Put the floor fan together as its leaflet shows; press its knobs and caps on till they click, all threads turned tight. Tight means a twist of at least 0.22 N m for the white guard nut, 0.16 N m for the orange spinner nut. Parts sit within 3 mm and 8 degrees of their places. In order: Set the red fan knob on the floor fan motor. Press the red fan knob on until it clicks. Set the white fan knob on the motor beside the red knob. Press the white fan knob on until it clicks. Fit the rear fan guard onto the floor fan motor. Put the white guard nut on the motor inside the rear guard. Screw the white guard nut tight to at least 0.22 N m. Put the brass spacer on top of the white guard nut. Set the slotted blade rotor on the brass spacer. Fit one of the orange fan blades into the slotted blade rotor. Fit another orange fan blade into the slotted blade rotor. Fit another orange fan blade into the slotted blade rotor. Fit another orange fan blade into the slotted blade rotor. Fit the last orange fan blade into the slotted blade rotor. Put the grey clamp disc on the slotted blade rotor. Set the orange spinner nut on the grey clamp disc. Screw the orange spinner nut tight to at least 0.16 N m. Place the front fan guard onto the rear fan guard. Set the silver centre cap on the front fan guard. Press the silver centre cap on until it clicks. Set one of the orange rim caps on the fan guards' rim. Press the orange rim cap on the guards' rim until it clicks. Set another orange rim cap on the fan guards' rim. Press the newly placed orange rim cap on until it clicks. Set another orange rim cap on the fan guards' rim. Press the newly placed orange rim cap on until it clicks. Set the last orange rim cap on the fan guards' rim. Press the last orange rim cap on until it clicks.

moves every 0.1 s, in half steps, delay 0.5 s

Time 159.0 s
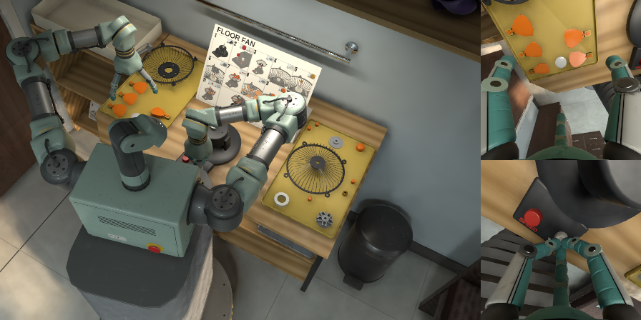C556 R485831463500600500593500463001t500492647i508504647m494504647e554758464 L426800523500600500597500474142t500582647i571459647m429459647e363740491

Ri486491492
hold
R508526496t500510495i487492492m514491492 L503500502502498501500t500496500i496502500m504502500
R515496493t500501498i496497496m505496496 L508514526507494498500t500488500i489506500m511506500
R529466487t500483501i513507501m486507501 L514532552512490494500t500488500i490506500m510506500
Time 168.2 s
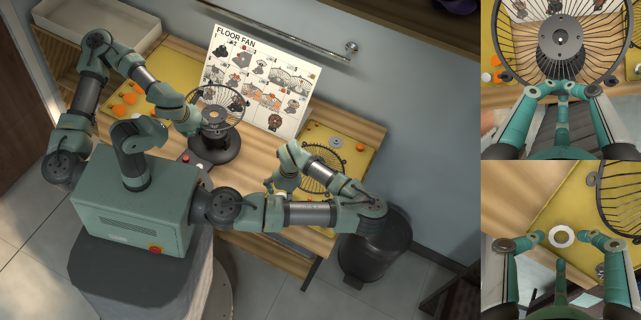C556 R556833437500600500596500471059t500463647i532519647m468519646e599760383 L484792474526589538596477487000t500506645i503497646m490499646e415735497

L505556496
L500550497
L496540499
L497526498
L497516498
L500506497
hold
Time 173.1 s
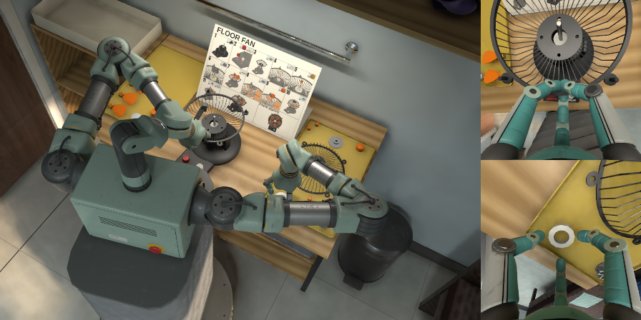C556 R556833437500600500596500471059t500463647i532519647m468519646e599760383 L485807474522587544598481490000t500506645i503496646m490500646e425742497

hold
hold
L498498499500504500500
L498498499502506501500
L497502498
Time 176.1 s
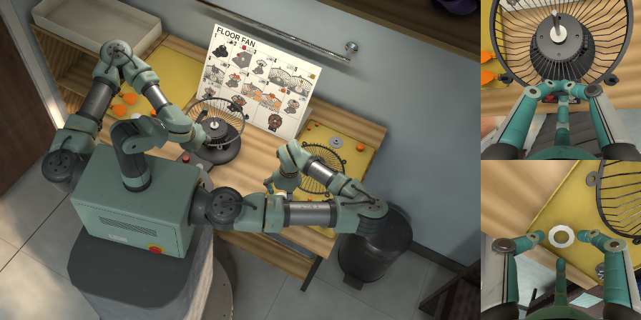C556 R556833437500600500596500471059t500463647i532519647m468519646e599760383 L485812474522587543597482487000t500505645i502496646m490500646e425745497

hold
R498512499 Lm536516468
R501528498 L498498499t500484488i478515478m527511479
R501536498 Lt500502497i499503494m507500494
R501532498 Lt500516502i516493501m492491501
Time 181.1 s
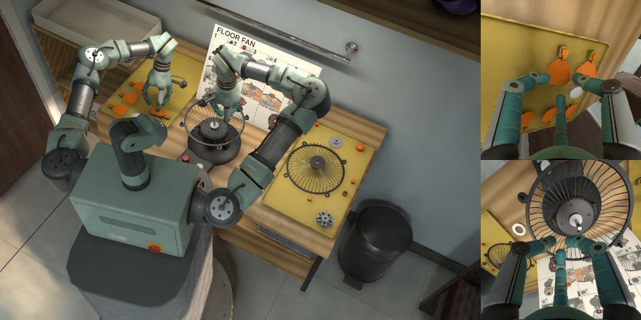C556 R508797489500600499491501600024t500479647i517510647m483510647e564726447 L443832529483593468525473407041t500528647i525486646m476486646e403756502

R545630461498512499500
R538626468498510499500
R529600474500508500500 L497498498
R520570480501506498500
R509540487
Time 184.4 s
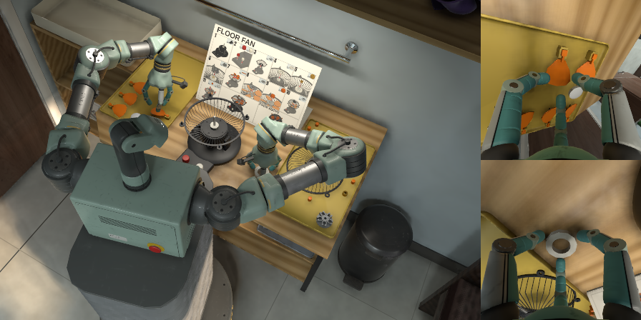C556 R541841464500600500508500600058t500463647i532519647m467518647e590754423 L443832529483593468525473407041t500528647i525486646m476486646e403756502

Rt500505498i493496498m506496498
Rt500511496i487492495m513492495
R498494499t500515493i481489491m519489491
R494464501500498500500m518489492
R488426506500494500500
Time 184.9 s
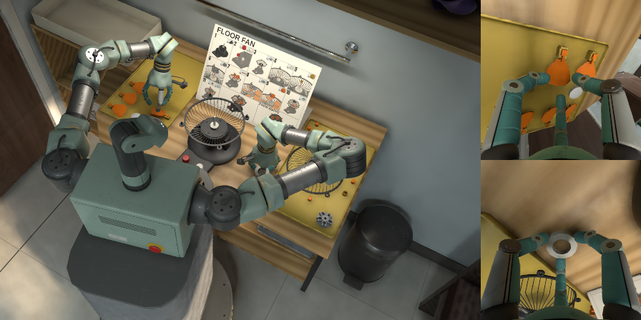C556 R540841464500600500509500600047t500470647i528516647m472516647e590754423 L443832529483593468525473407041t500528647i525486646m476486646e403756502

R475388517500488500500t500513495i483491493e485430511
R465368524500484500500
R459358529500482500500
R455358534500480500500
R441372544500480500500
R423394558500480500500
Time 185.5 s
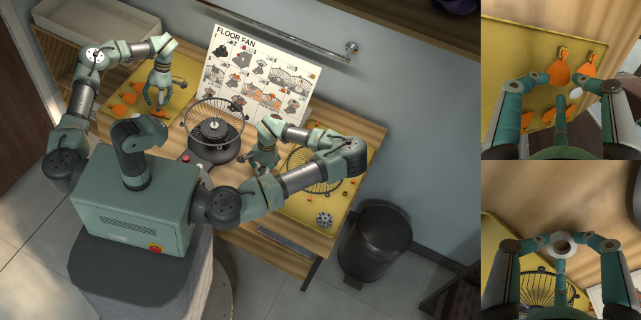C556 R540837465500600500509500600043t500472646i526515646m473515646e590752422 L443832529483593468525473407041t500528647i525486646m476486646e403756502

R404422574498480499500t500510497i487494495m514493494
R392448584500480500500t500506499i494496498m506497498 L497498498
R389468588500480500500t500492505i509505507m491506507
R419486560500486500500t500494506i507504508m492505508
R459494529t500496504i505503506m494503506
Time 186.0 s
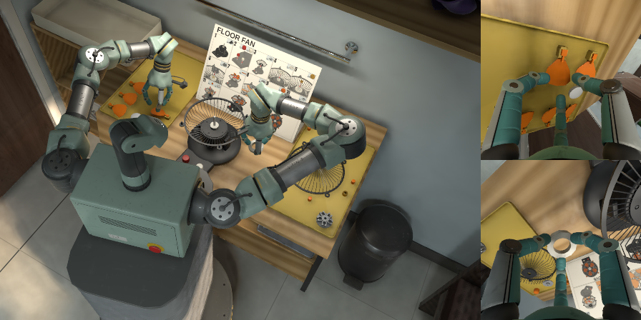C556 R532807472499600500495500600030t500478644i520510644m478512644e584734426 L443832529483593468525473407041t500528647i525486646m476486646e403756502

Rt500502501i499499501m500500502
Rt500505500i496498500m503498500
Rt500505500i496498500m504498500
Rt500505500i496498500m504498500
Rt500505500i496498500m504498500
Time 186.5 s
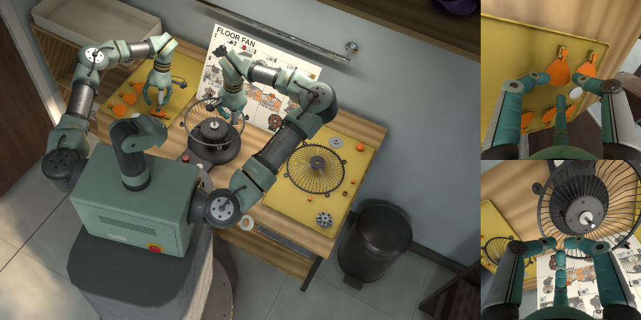C556 R510796489500600499481501598019t500481645i515508645m485509644e565725446 L443832529483593468525473407041t500528647i525486646m476486646e403756502

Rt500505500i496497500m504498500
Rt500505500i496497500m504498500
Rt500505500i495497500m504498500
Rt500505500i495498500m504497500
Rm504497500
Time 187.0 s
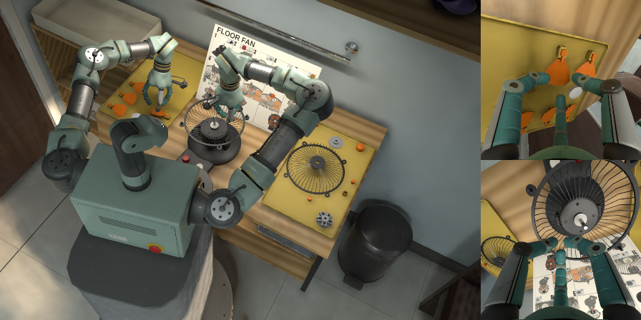C556 R509796489500600499480500598012t500487646i512507647m487508646e564725447 L443832529483593468525473407041t500528647i525486646m476486646e403756502

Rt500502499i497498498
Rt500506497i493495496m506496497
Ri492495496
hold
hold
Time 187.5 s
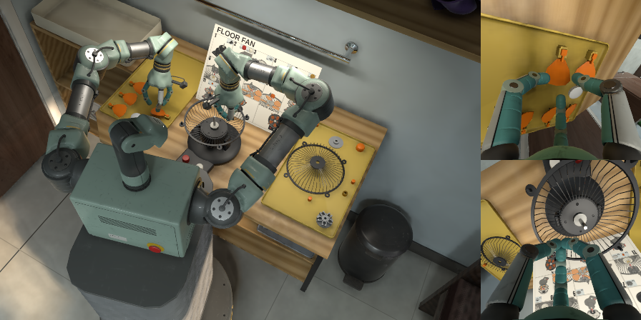C556 R509796489500600499480500598001t500493647i507504648m492505647e564725447 L443832529483593468525473407041t500528647i525486646m476486646e403756502

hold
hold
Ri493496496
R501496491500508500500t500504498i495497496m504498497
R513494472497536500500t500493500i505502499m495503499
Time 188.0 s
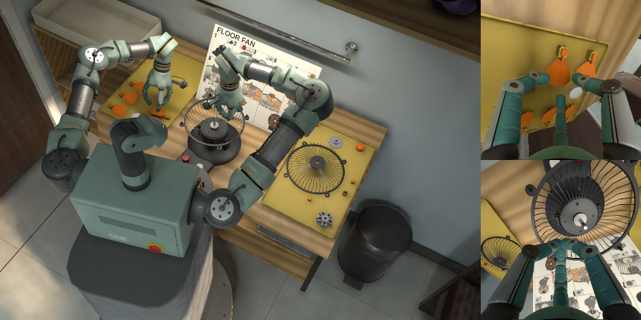C556 R509796489500600499480500598000t500494647i506504648m493504647e564725447 L443832529483593468525473407041t500528647i525486646m476486646e403756502

R526492450494568501500t500477500i519511500m482511500
R539490427492598501500t500472500i526515500m475514500
R545490414490616500500t500476499i523513500m479512500
R550488408488624499500
R550490408487626498500i505503499
R549490409485626497500
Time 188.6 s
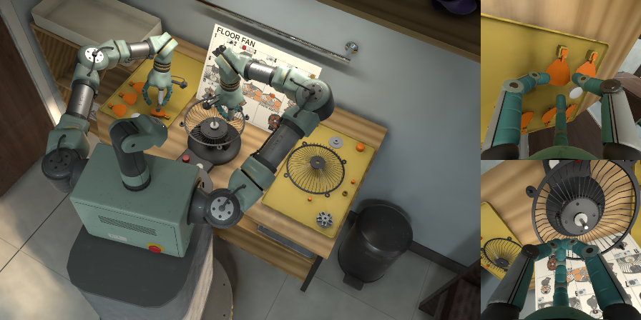C556 R509796488500600499486501599000t500492647i507505647m492505647e565725446 L443832529483593468525473407041t500528647i525486646m476486646e403756502

R547492408483626493500
R549494409481626491500e548516421
R547496408481626489500
R547500411481626489500
R546506410481624486500
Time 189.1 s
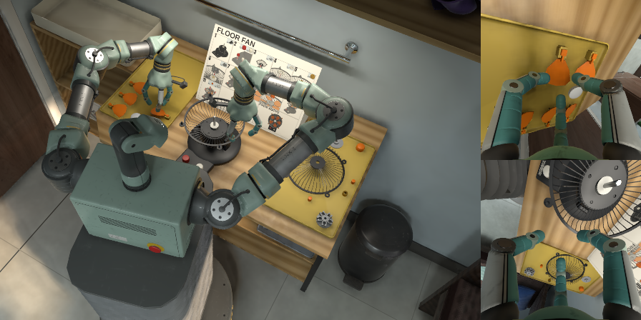C556 R519794471496600493564508576059t500462647i533519647m468519647e578728433 L443832529483593468525473407041t500528647i525486646m476486646e403756502

R547510411479624485500
R547512411477624481500
R547512411477624481500
R546514410475622480500
R546514410475622477500
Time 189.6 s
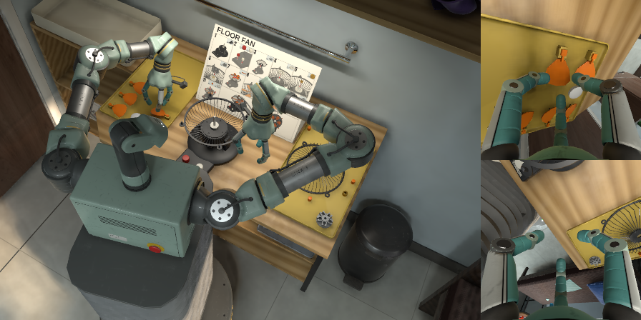C556 R530793451492599486599507490060t500462646i533519647m467519647e589732414 L443832529483593468525473407041t500528647i525486646m476486646e403756502

R546516410473622476500
R546514410473620473500
R545514411471620472500
R545514411470618470500
R544514416471614469500e482576413
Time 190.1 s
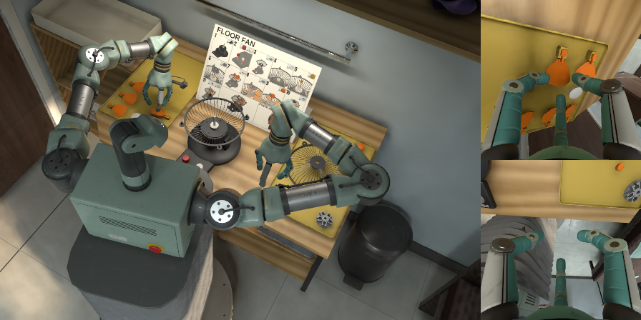C556 R541796431488597479550488414060t500462646i533519647m467519647e597744392 L443832529483593468525473407041t500528647i525486646m476486646e403756502

R540512425474598471500
R533510438478582476500
R527506446479572478500
R528508444479572478500
R531508441477576474500
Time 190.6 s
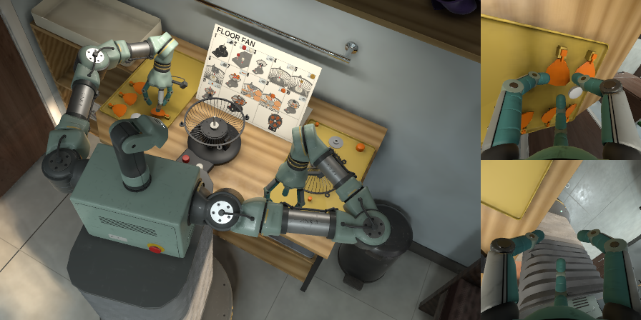C556 R552800411484595472459468415060t500462646i533519647m467519647e597760369 L443832529483593468525473407041t500528647i525486646m476486646e403756502

R532508439476576475500
R527506446478568476500
R522506456483556480500e477470454
R514504471488538486500e484474474
R507500483494522491500e491480486
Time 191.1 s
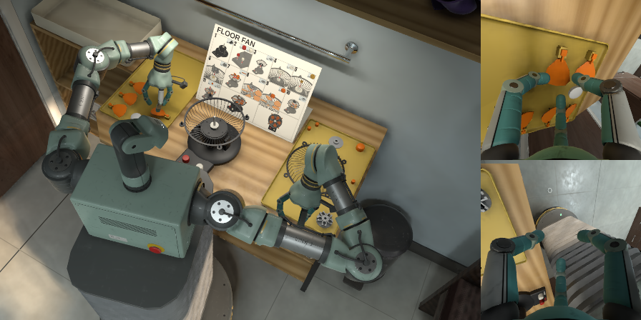C556 R560803397481593468411470465060t500462646i533519647m467519647e592770353 L443832529483593468525473407041t500528647i525486646m476486646e403756502

R501498491
hold
hold
hold
hold
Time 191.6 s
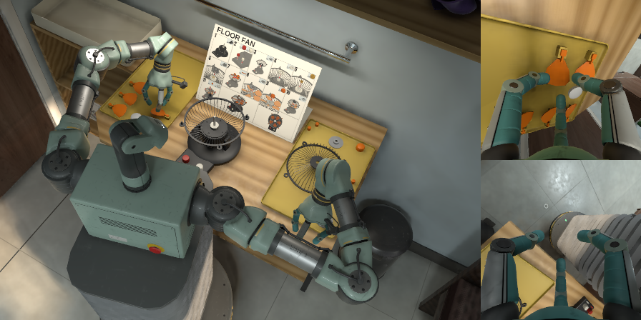C556 R566805386479591464403484516060t500462646i533519647m467519647e586764339 L443832529483593468525473407041t500528647i525486646m476486646e403756502

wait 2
L496460495
L491426489501500498500
L476414465508500496500
L461436437513500492500
L450456416517500490500
L441466405521500488500
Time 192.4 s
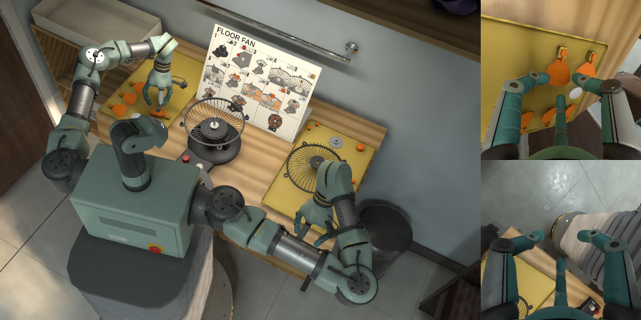C556 R566805385479591464403486520060t500462646i533519647m467519647e585763337 L443832529483593468525473407041t500528647i525486646m476486646e403756502

L435472396522500486500
L430476382526500484500
L425478371526500484500
L429478379525500486500
L441482398519500487500
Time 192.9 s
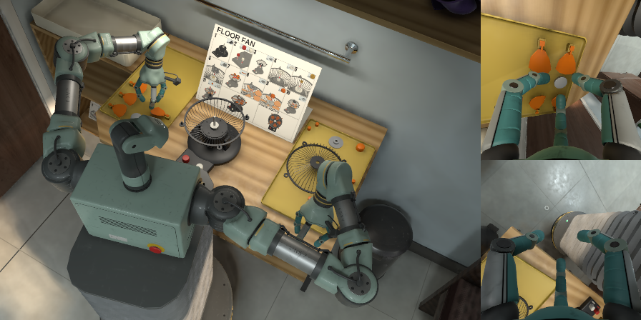C556 R566805385479591464403486520060t500462646i533519647m467519647e585763337 L438819520486596475524478405041t500528647i525486646m476486646e388745499

L459488433513500492500
R500498500 L479494465
hold
hold
hold
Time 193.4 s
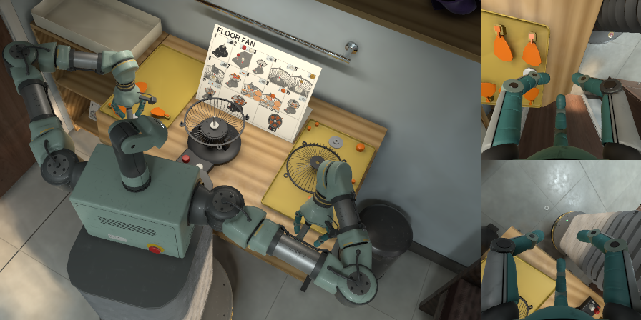C556 R566805385479591464403486520060t500462646i533519647m467519647e585763337 L423814496497600494523495403041t500528647i525486646m476486646e357743488

hold
B496499500
B487498500
B473496500
R497498490500500500500 B459493500
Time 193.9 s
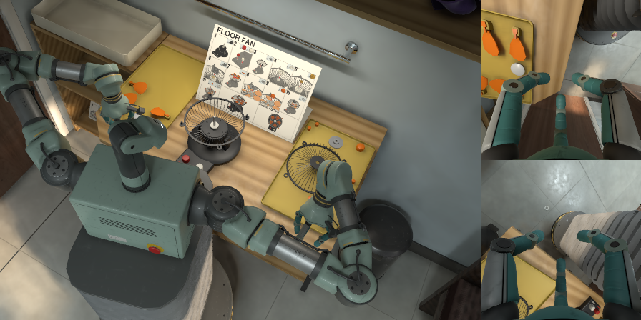C556 R566805385479591464403486520060t500462646i533519647m467519647e586763338 L419813488500600500523500403041t500528647i525486646m476486646e349743483

B448491500
B439490500
B434489500
B432489500
B434489500
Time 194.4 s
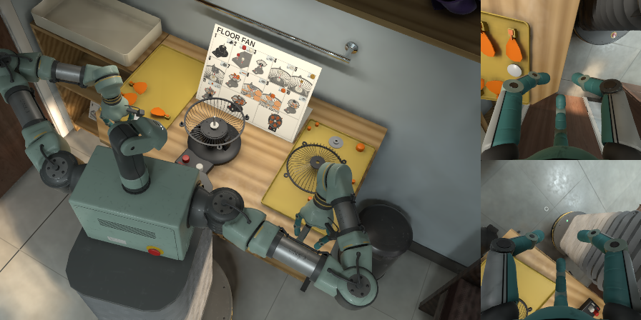C556 R566805382479591463403486520060t500462646i533519647m467519647e585763332 L418813484500600499523500403041t500528647i525486646m476486646e349743478

B439490500
B447491500
B457493500
B469495500
B483497500
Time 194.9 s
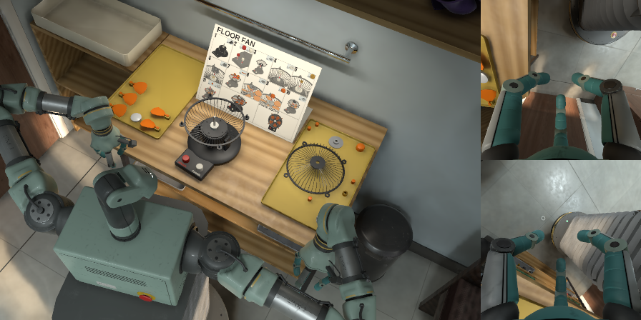C556 R564805350479591463403486520060t500462646i533519647m467519647e583763303 L416812453500600500523500403041t500528647i525486646m476486646e347743448

hold
hold
hold
hold
hold
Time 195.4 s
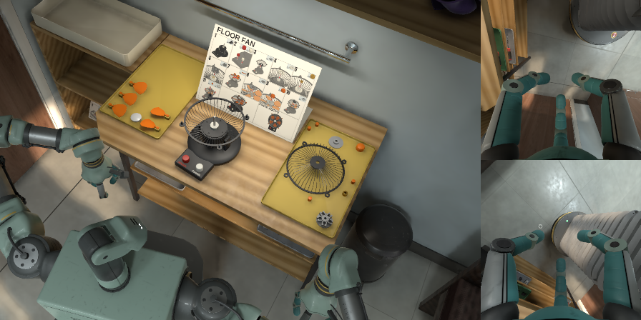C556 R562805324479591464403486520060t500462646i533519647m467519647e581763278 L414812427500600501523501403041t500528647i525486646m476486646e345743423

hold
hold
hold
hold
R498500499 L498500499
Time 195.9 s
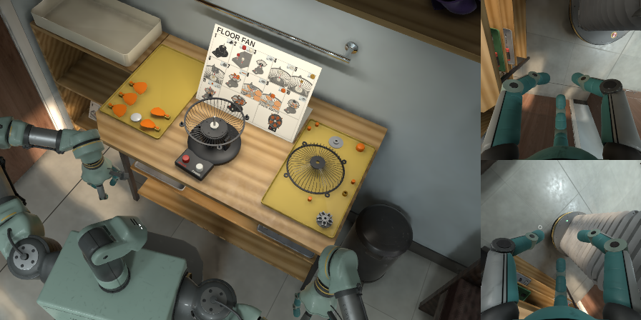C556 R562805325479590463403486520060t500462646i533519647m467519647e581763277 L414813428500600500523500403041t500528647i525486646m476486646e345743422

R498506496e502508501 L498506496e500510500
R498516496e502520501 L498516496e500520500
R497528498e502532504 L497528498e500532500
R498538499e502540504 L498538499e500540500
R498546499e502548504 L497548500e502548501
